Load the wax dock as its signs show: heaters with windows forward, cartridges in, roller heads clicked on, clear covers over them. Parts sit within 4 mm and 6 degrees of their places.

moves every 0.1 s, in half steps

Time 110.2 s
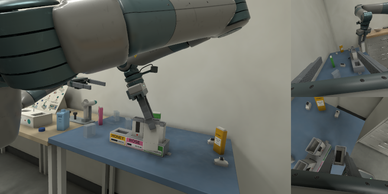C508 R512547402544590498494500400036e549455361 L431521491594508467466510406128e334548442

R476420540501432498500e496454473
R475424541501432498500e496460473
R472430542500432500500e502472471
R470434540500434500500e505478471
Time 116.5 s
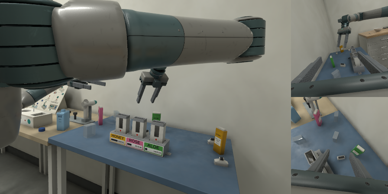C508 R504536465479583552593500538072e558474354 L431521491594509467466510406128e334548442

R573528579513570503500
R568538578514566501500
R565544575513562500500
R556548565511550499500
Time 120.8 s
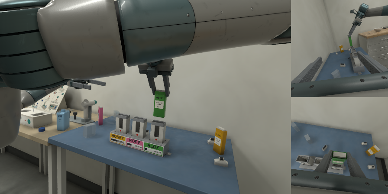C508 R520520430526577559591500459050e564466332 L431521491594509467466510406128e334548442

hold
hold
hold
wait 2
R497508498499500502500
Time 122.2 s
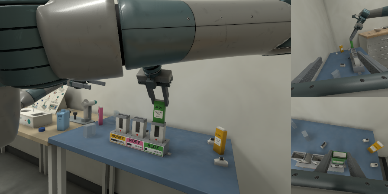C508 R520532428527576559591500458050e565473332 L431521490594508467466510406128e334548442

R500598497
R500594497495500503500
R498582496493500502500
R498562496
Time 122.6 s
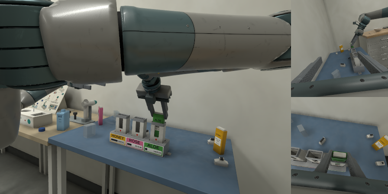C508 R520547428526577558591501458050e565479334 L431521491594509467466510406128e334548442

R498540496
R498516496
R500504497496500502500
R500502497499500502500
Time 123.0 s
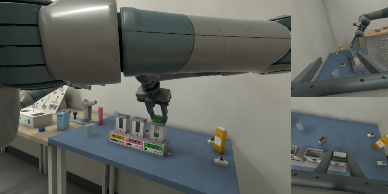C508 R520548428527577558591500458050e566481334 L431521491594509467466510406128e334548442

hold
hold
hold
R498502499
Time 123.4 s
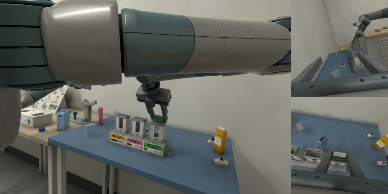C508 R520548428527577559591500458050e566481334 L431521491594509467466510406128e334548442

R498502499499500502516
hold
hold
hold
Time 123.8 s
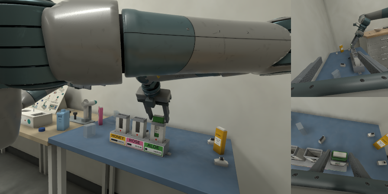C508 R520549428526577558591501458066e566481334 L432521491594509467466510406128e334548442

hold
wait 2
R498474493498500499506
R498446486498502499500e499466492
R511416480501506498500e498454480
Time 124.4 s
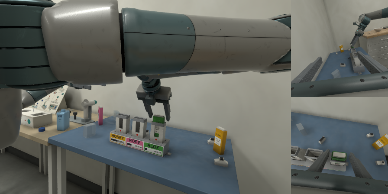C508 R520547428526577558591500458072e566479333 L432521491594509467466510406128e334548442

R527406478504514498500
R559412483505524497500
R589432492505534497500
R612462500507540495500e503494477
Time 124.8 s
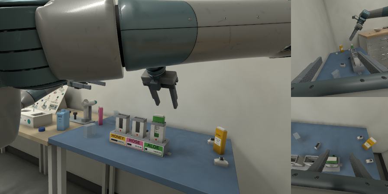C508 R529530425535575556585500447072e566473327 L431521491594509467466510406128e334548442

R622488505508544493500
R623510509509546492500
R622522511509548489500
R621532512509548489500e497522533
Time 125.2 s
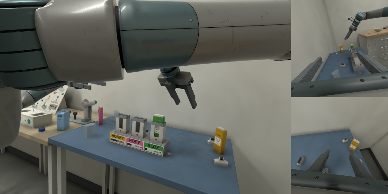C508 R548530426549572549570500428072e566475326 L432521491594509467466510406128e334548442

R618540512507548488500e496520540
R614546514507546488500e494520546
R610550513506544489500
R600552513506538489500
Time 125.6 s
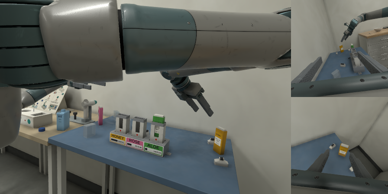C508 R572538429568566533543500410072e566478333 L432521491594509467466510406128e334548442

R588552512505532491500
R571546511503524493500
R554540510502516494500
R529526505
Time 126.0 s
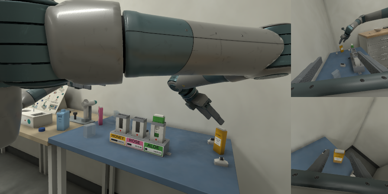C508 R586547431575562522527500404072e565483339 L432521491594509467466510406128e334548442

R512512502500504497500
R501500498
R498498499500500500500
hold
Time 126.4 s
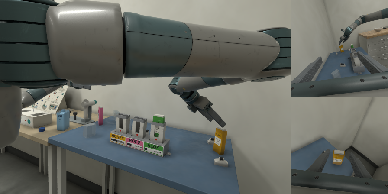C508 R588549431576562520526500403072e564484340 L431521491594509467466510406128e334548442

R498498499
R501500498
R517520504e498508509
R534542509e497518513
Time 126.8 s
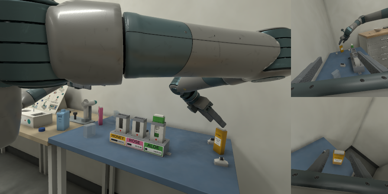C508 R589550432576562521526500403072e564485340 L431521491594509467466510406128e334548442

R542554511e495520519
R538552510
R525534507
R515520504
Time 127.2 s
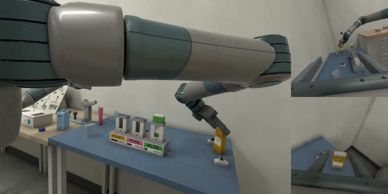C508 R596559434576562520526500403072e564488342 L432521491594509467466510406128e334548442

hold
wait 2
R500498497500500500469
hold
hold
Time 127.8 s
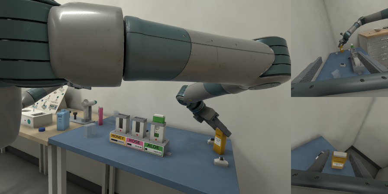C508 R597560434576562521526500403072e564489342 L432521491594509467466510406128e334548442

hold
hold
hold
hold
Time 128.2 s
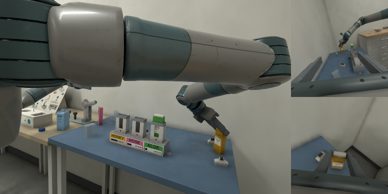C508 R597560434576562520526500403050e564489342 L432521491594509467466510406128e334548442

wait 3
R493470499
R487442500501498498500
R471412505501492498500
R452400505500486500500
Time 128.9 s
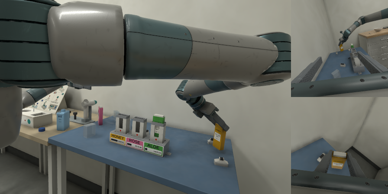C508 R596555434576562521527500404050e564486340 L432521491594509467466510406128e334548442

R431400509500482500500e499456492
R414408511500480500500e497458498
R399420514500478500500e496460502
R389430514500476500500e494464508
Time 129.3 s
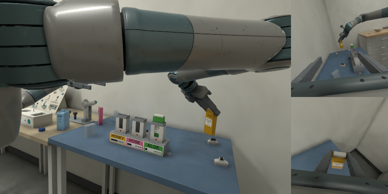C508 R581536436572562531539500408050e564478338 L432521491594509467466510406128e334548442

R383442514500474500500
R379450513500474500500
R378458515500472500500
R375462515500472500500e485476534
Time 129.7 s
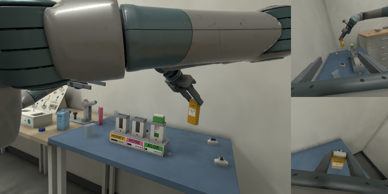C508 R560527439566562542554500416050e563474341 L432521491594509467466510406128e334548442

R372468516500470500500e482474539
R372470516500470500500e478470544
R371474514500470500500e478478547
R371478514500472500500e475478554
